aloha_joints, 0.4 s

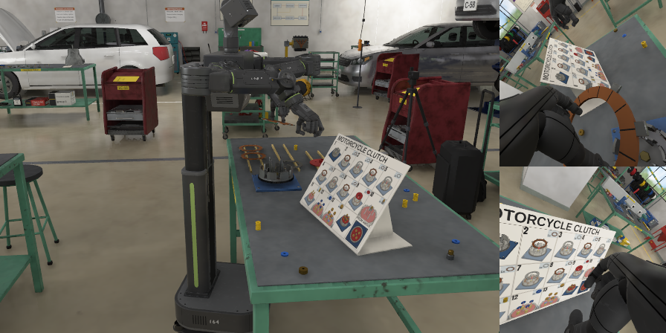R joints 67 101 -69 132 60 -67 64, 403 -422 1137, 0 0 -100, 91 -43 0, 20, tips 14 17 90, 14 62 92, 5 37 62, -8 34 56, -18 33 50. L joints 92 8 -95 140 50 -82 86, 266 -97 1120, 1 -1 -100, -65 76 -1, 47, tips 14 0 106, 13 -82 106, 5 -37 62, -8 -33 55, -18 -33 50. Torso joints 850. Base. Camera 439 -1879 1504, -15 94 -31, 99 16 0
[1.609, 0.145, -1.652, 2.437, 0.874, -1.424, 1.498, 0.58, 0.014, 0.000, 0.106, 0.013, -0.082, 0.106, 0.005, -0.037, 0.062, -0.008, -0.033, 0.055, -0.018, -0.033, 0.050, 1.175, 1.766, -1.201, 2.300, 1.039, -1.175, 1.123, 0.25, 0.014, 0.017, 0.090, 0.014, 0.062, 0.092, 0.005, 0.037, 0.062, -0.008, 0.034, 0.056, -0.018, 0.033, 0.050, 0.850, 0.000, 0.000, 0.000]

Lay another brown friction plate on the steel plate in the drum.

[1.685, 0.125, -1.636, 2.464, 0.950, -1.410, 1.556, 1.00, 0.014, 0.038, 0.087, 0.013, -0.116, 0.086, 0.005, -0.037, 0.062, -0.008, -0.033, 0.055, -0.018, -0.033, 0.050, 1.175, 1.765, -1.200, 2.300, 1.040, -1.177, 1.123, 0.26, 0.014, 0.017, 0.090, 0.014, 0.062, 0.092, 0.005, 0.036, 0.061, -0.009, 0.034, 0.055, -0.018, 0.033, 0.050, 0.850, 0.000, 0.000, 0.000]
